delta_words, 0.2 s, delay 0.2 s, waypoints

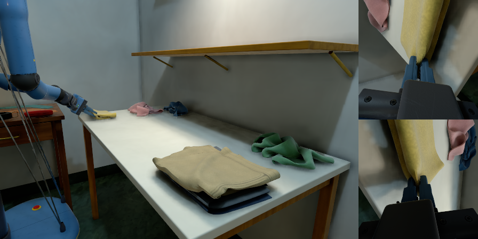R -508 309 1345, 69 58 44, 49 -81 32, 9. L -584 308 1463, 69 58 44, -49 81 -32, 9. Base. Camera 350, 0 25 97, 100 0 0

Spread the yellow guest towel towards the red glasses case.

R left 10 down 12 near 6 tipaway 1 tipright 2 close 4 L left 10 down 12 near 6 tipaway 1 tipright 1 close 3 B500500500
